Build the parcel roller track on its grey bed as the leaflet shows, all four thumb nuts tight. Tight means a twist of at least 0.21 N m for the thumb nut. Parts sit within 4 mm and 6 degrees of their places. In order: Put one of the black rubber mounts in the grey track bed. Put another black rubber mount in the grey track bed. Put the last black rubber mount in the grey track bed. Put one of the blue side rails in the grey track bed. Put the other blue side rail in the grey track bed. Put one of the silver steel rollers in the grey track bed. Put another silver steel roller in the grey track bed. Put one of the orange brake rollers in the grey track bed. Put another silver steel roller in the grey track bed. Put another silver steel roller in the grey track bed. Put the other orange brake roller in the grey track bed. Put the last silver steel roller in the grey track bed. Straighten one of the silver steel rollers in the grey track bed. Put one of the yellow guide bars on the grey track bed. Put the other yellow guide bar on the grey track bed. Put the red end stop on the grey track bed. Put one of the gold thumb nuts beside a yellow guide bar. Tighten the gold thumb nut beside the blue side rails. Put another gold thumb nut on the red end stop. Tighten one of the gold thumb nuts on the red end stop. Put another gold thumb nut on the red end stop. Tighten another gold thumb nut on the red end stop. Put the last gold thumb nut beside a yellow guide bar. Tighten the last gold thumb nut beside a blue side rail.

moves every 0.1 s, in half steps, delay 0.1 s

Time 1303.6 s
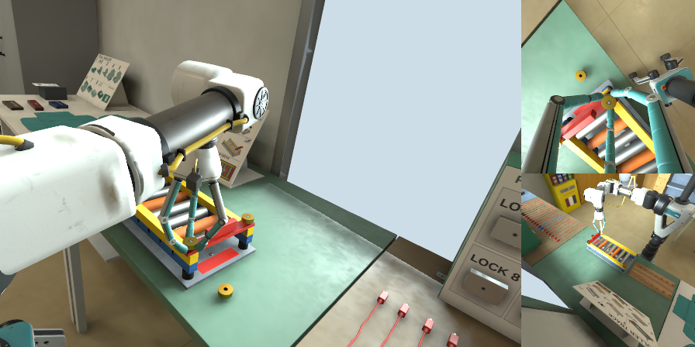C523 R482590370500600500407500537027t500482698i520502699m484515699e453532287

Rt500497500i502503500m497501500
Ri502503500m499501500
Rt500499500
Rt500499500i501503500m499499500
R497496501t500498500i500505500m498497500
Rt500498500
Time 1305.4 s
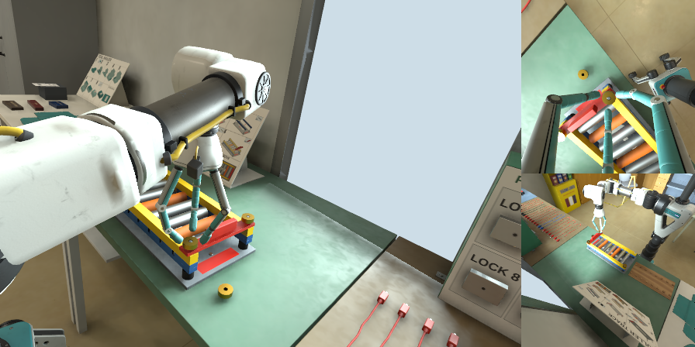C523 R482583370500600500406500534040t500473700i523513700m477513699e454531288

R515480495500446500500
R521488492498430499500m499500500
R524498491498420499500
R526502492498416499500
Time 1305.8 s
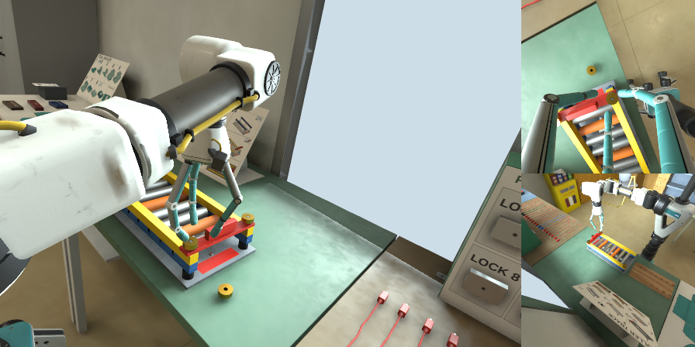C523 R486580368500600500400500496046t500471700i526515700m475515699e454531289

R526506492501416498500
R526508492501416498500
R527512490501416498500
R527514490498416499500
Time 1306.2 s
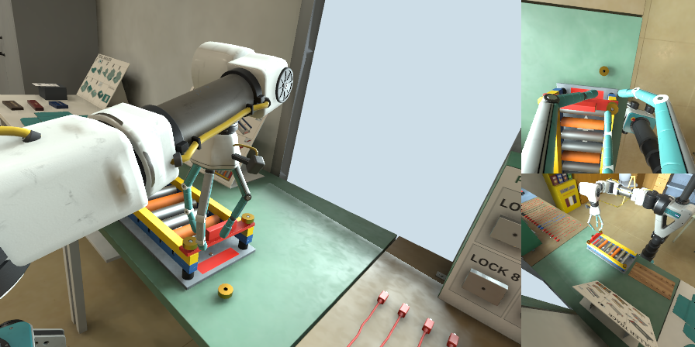C523 R491582367500600500415500447046t500471700i526515700m474515699e454531289

R526516492498416499500
R526518492500416500500
R526524492500416500500
R527528490501416498500
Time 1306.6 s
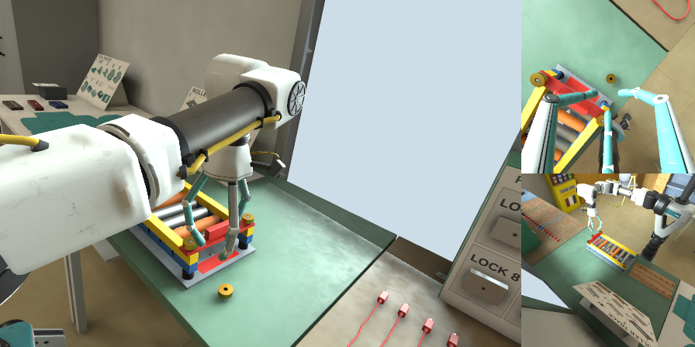C523 R496586365500600500453500412046t500471700i526515700m474515699e454532289

R524534491499422497500e497496493
R519538492499432497500e496498495
R513538494500450500500
R507536497500466500500
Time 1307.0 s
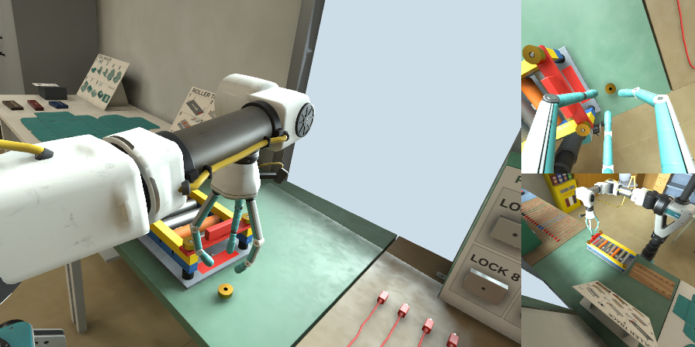C523 R500593364500600500495500400046t500471700i526515700m474515699e454532288

R504524498
hold
hold
hold
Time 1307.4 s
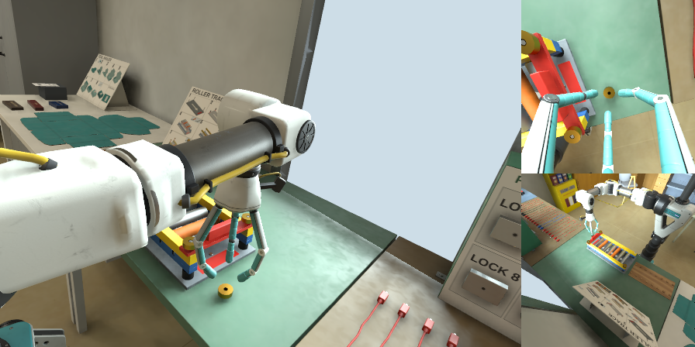C523 R501597363500600500502500400046t500471700i526515700m474515699e454533288

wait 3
R498516499
R499536497
R499550497
R498548499
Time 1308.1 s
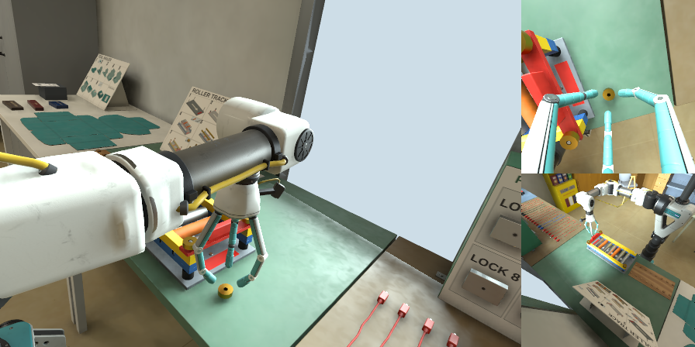C523 R501602363500600500502500400046t500471700i526515700m474515699e454534288

R497542501
R497534501
R497522501
hold
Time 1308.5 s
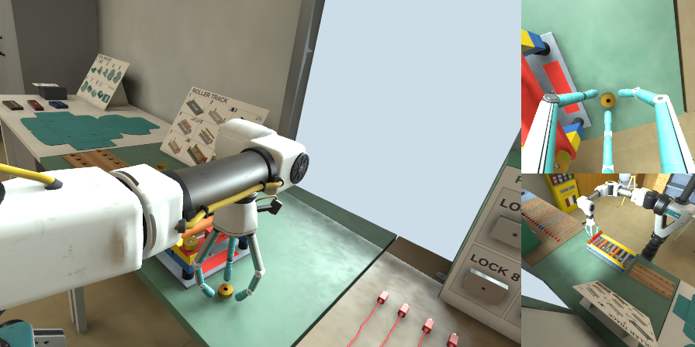C523 R502609363500600500502500400046t500471700i526515700m474515699e453535288

hold
Rt500503500i497498500m502499500
Rt500505500i495497500m504498500
Rt500505500i495497500m504498500
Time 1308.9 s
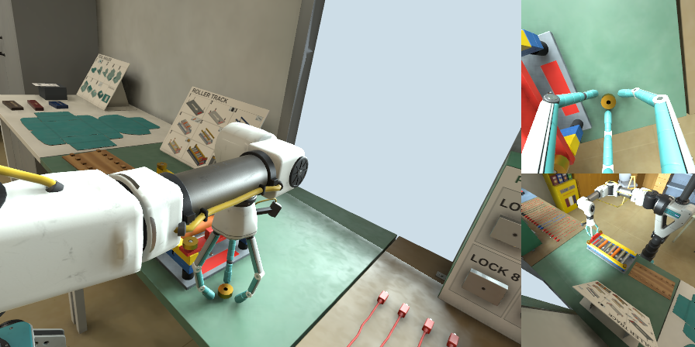C523 R502609363500600500502500400041t500474700i523513700m476514699e453535288

Rt500505500i495497500m504498500
Rt500505500i495497500m504498500
Rt500505500i495497500m504498500
Rt500505500i495497500m504498500
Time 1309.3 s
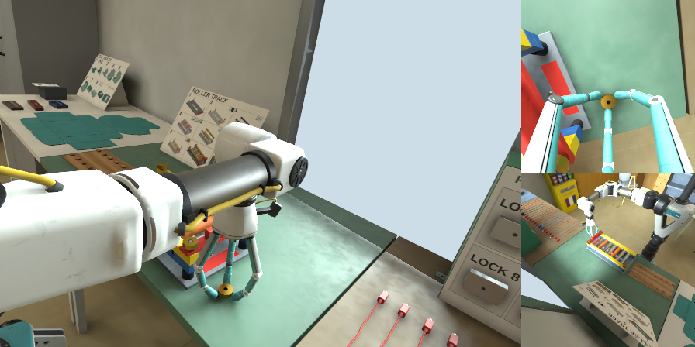C523 R502609363500600500502500400028t500480700i517510700m481511699e453535288

Rt500505500i495497499m504498500
Rt500501500i497499499m501499500
Rt500505498i492496497m506496498
Rt500509497i487493495m512493496
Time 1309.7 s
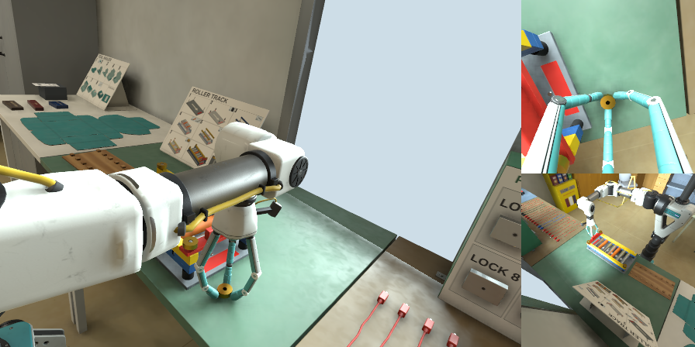C523 R502609363500600500502500400025t500482700i516509700m482510700e453535288

Rt500511496i485491494m515492494
Rt500507498i490494497m511494497
Ri491494497
Rm510494497
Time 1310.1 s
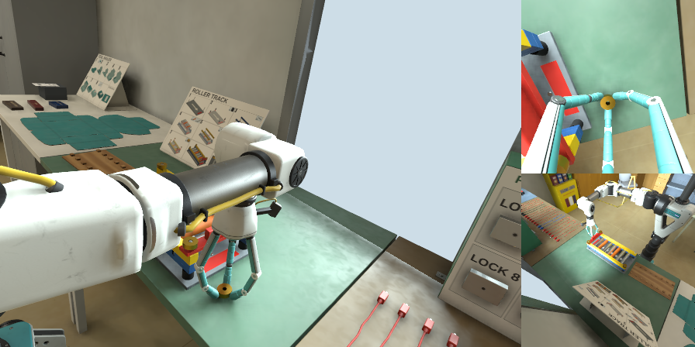C523 R502609363500600500502500400024t500483699i515509700m483510700e453535288

hold
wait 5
R497476501
R498450503500498500500
R497416512500492500500
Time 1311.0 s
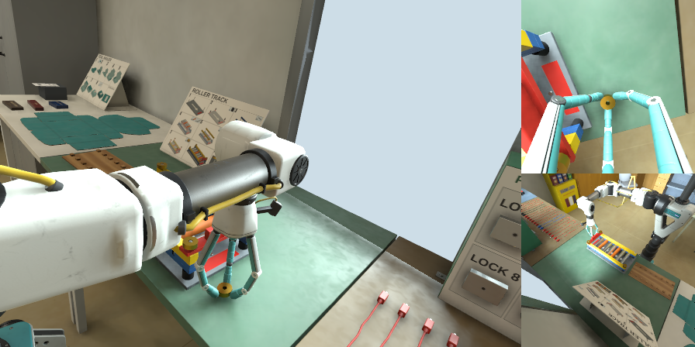C523 R502606363500600500502500400024t500483699i515509699m483510700e453534288

R494392522500484500500
R481380535500470500500
R467380548500452500500
R447392561498432499500
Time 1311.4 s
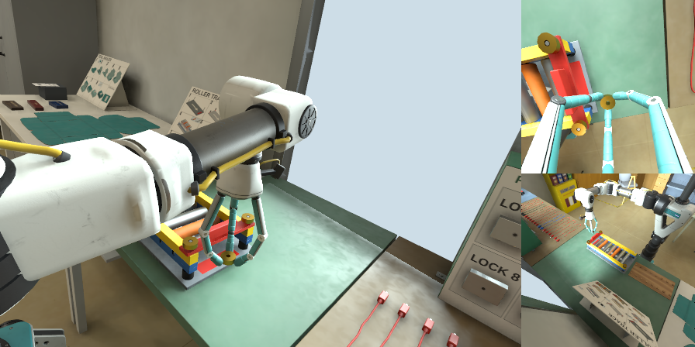C523 R499587368500600500519500402024t500483699i515509699m483510700e457532292

R431408573498416499500i490495497m511494496
R415428579498402499500e528480550
R405446580499392502500
R397462583499386502500t500508497i489494496m512493495
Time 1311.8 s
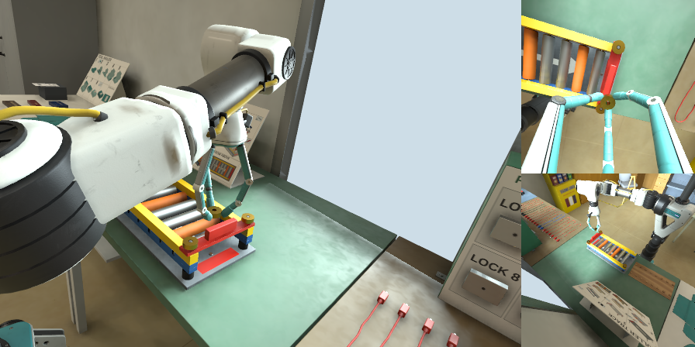C523 R486573382501600500569499428024t500483699i515509700m483510699e463529302

R394476583499384502500t500509497i487493496m514493495
R391488584500384500500t500510497i486492495m515492494e527494568
R388496582500384500500e524484568
R386502581499384502500i486493495e524486573
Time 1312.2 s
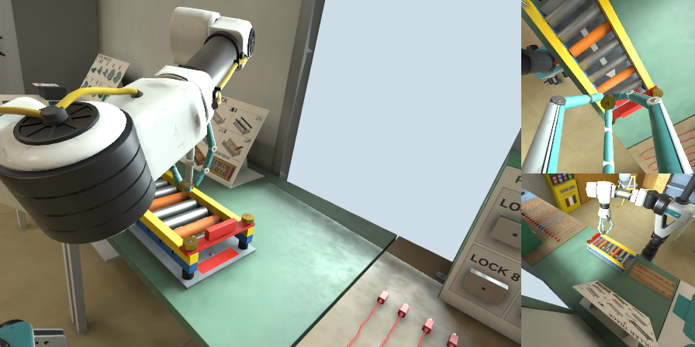C523 R468570398501600500600499492023t500483699i515508700m483510699e468527314

R385508578499384502500e521482578
R387514579499386502500e519482581
R386520574499386502500e516486586
R386524574500388500500t500508498i487494496m513492496
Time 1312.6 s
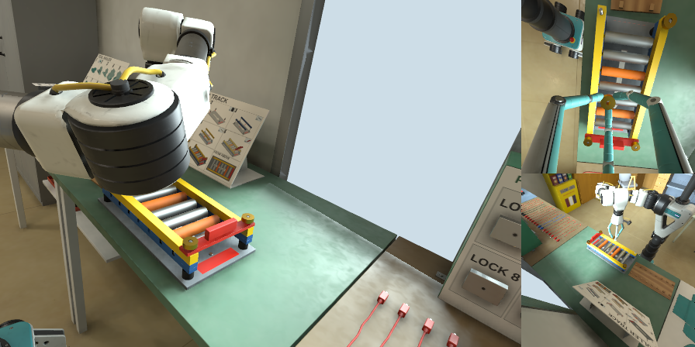C523 R448573412501600499580500559023t500483699i515509700m483510699e472523331

R385528571501388503500t500507498i488495496m511493496
R384532568501390503500t500506499i490496497m510494497
R385536564499394502500
R390538555500402500500t500506498i490495497e493518605
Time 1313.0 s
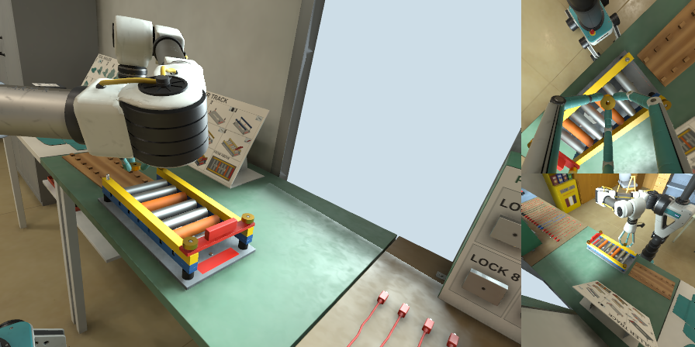C523 R428579425501600500525500597024t500483699i515509700m483510699e474525353

R397538543500414500500m511494496
R417530525502436501500
R440524511502458501500
R467514501
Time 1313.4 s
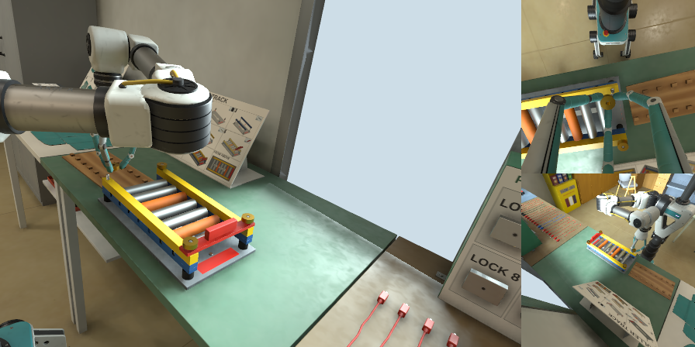C523 R413585431501600500481500598024t500483699i515509700m483510699e472528368

R484506500
hold
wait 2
R498496499500500500500
hold
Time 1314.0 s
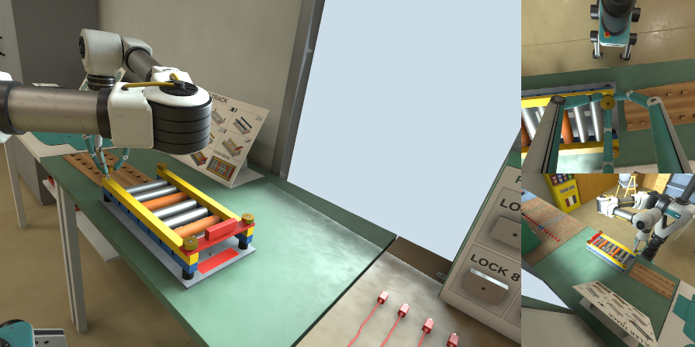C523 R412586431500600500478500598024t500483699i515509700m483510699e472529369

hold
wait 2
R496502500
R495506501
R495510501
